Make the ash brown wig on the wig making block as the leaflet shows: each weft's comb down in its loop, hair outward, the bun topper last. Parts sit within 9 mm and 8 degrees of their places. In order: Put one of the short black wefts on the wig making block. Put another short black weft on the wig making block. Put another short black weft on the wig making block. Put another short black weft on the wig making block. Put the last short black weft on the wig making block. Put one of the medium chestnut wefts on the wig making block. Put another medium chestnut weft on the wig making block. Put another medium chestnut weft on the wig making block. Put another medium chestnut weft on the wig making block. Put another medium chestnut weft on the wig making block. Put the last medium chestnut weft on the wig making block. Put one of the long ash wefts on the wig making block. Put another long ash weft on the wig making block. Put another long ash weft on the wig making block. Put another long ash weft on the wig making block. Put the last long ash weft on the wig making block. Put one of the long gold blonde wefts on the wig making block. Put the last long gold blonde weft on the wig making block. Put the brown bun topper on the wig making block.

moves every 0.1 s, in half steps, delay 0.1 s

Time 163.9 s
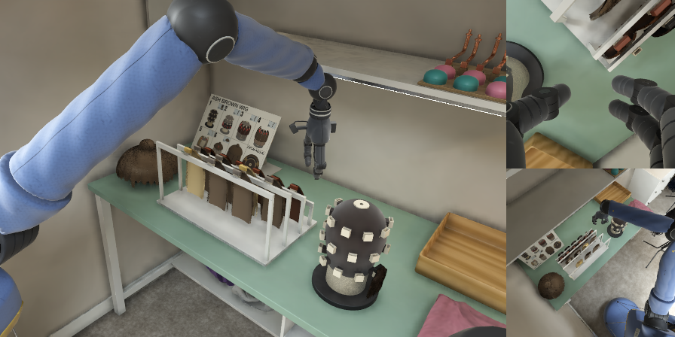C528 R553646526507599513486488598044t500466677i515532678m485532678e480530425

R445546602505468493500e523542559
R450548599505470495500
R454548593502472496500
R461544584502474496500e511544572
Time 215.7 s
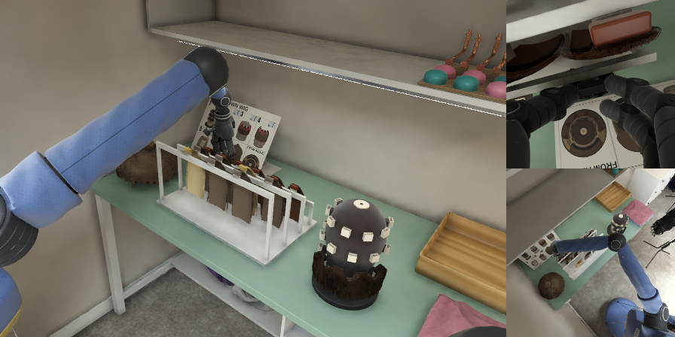C528 R480683609505599515445490583025t500476676i515524678m485521677e474566489

R498460500t500504499i500495499m500498500
R500448496500500498500t500503499i500496499m500499500
R513446490509494493500t500502499
R532448482518486488500
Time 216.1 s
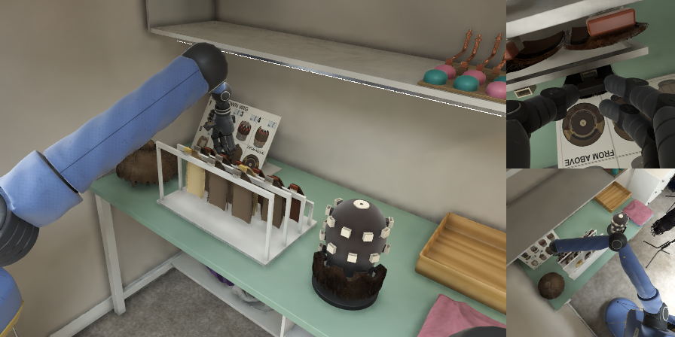C528 R481675609506598516444490582023t500476676i515524678m485520677e474561485

R556448469520478486500e551488426
R570444458514474484500t500503500m500499500e548488421
R576440441506468481500t500504499i500495499
R574436424500464480500t500505499m500498500
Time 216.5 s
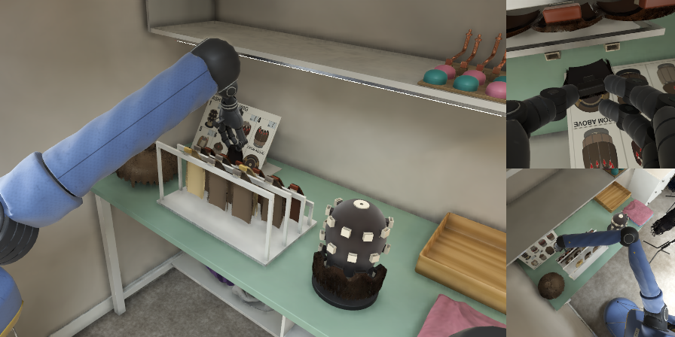C528 R494664602513595530430488570023t500476676i515524678m485520677e484555466

R567436412494462481500i500494498m500498499
R566438403490464483500t500505498i500493498m500498499
R567440399486464484500t500505498i500492498m500498499
R567440397484462486500t500506498m500498500
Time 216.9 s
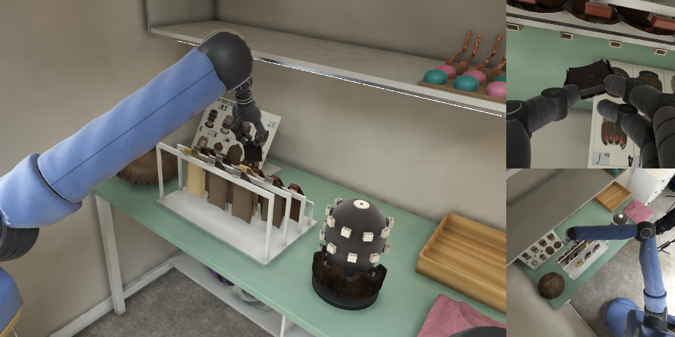C528 R510651583517594530412501547021t500477676i515524678m485518676e489548446

R565444397481462488500
R565450395479462487500i500491498
R566462391479462489500
R564472387477462491500
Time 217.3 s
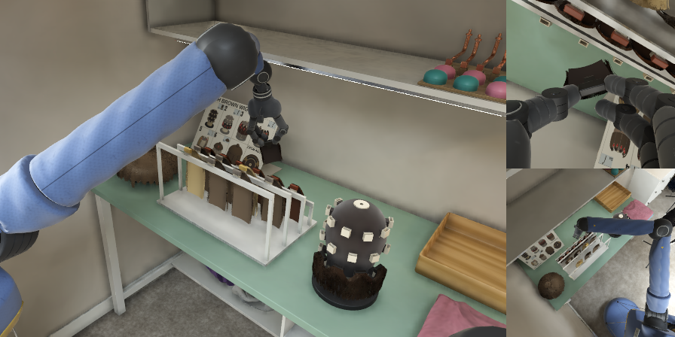C528 R525640560518595524403513519020t500478676i515524679m485516677e489542429

R563488383477460493500
R561500383477460493500
R559514380476460495500
R553524382476460497500t500504499i500492497
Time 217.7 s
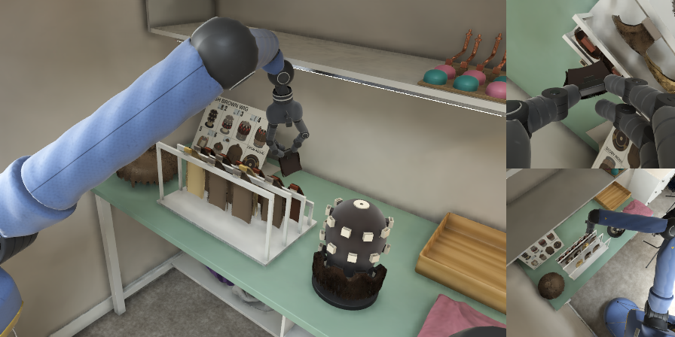C528 R539640535517597515403519486020t500478676i515524679m485516677e489539416

R545534379476458499500m500501500e509506461
R535540381478458499500e509506461
R523550382478458499500e502500466
R510558384476460499500
